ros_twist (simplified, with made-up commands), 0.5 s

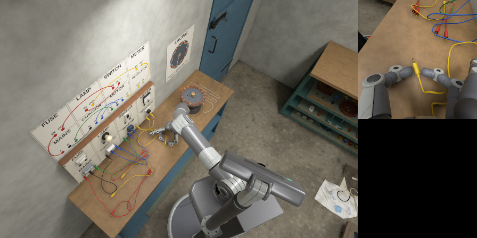R 581 135 830, -40 60 -69, 75 64 13, 20, tips 0 -22 158, 30 124 157, 0 20 160, -30 125 157. Base. Camera -119 443 2381, 47 -26 -85, -38 -92 7

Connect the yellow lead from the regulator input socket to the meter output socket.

twist: {linear: {x: 0.000, y: 0.000, z: 0.000}, angular: {x: 0.00, y: 0.00, z: 0.00}}
gripper: {position: 0.004}
thumb: {thumb_x: 0.000, thumb_y: 0.015, thumb_z: 0.000}
index: {index_x: 0.000, index_y: 0.000, index_z: 0.000}
middle: {middle_x: 0.000, middle_y: -0.019, middle_z: 0.000}
ring: {ring_x: 0.000, ring_y: 0.000, ring_z: 0.000}
cmd_vel: {linear: {x: 0.000, y: 0.000}, angular: {z: 0.000}}
